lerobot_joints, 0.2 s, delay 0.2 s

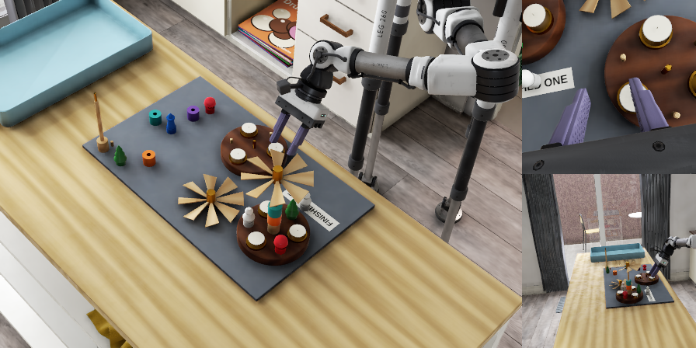R joints -32 106 96 135 118 71 -89, 632 -248 82, 52 -23 -82, -41 -91 0, 44. Torso joints 641. Base. Camera 1879 129 1400, -64 -22 -74, -36 93 3
{"j1.pos": -31.5, "j2.pos": 106.1, "j3.pos": 95.9, "j4.pos": 135.2, "j5.pos": 118.5, "j6.pos": 70.6, "j7.pos": -88.8, "grip.pos": 40, "t1.pos": 641.0, "forward.pos": 0.0, "left.pos": 0.0, "turn_left.pos": 0.0}

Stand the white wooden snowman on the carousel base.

{"j1.pos": -43.9, "j2.pos": 105.7, "j3.pos": 97.2, "j4.pos": 134.3, "j5.pos": 125.8, "j6.pos": 64.6, "j7.pos": -84.8, "grip.pos": 36, "t1.pos": 641.2, "forward.pos": 0.0, "left.pos": 0.0, "turn_left.pos": 0.0}
